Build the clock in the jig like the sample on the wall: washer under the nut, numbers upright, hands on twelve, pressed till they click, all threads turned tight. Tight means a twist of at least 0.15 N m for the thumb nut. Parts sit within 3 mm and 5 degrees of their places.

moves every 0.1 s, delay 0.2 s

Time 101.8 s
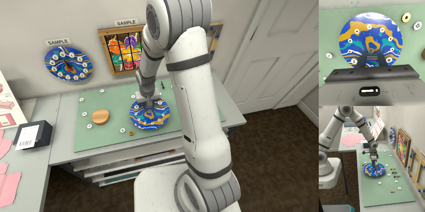C554 R487669366500600500406500466030e511534318 E493553

R481498477500460499500
R481499477500459500500
R482500477500459500500
R482500477499459500500
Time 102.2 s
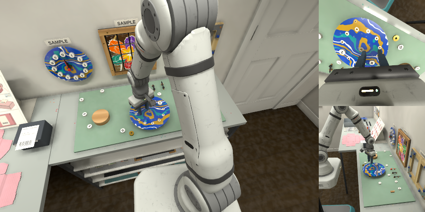C554 R480666357500600500437500422034e508531312 E493553

R481500477499459500500
R482500476500460500500
R482501476500460500500
R482504478500461500500
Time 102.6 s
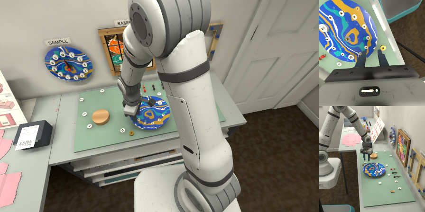C554 R472667347500600500491500400034e504530307 E493553

R485518482500468500500
R490532487500477500500
R495533494499487500500
R498525498
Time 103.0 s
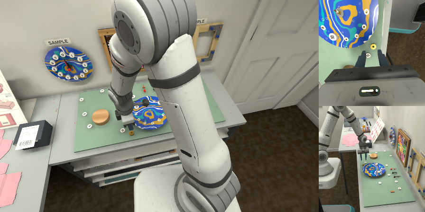C554 R466673339500600500536500407034e497533307 E493553

R500513500
R500505500
hold
hold
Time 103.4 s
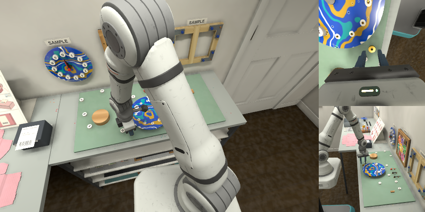C554 R466680339500600500540500408034e493537311 E493553

R500500500500495500500
R500502500500490500500
R500504500500483500500
R501506500500477500500
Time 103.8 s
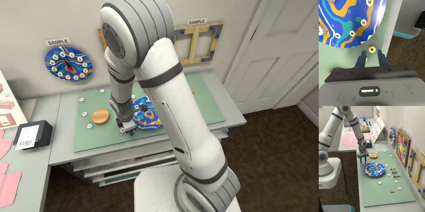C554 R466681339500600500546500411034e493537312 E493553

R501507500500474501500
R501509500500476501500
R501512500501484500500
R500513500501492500466
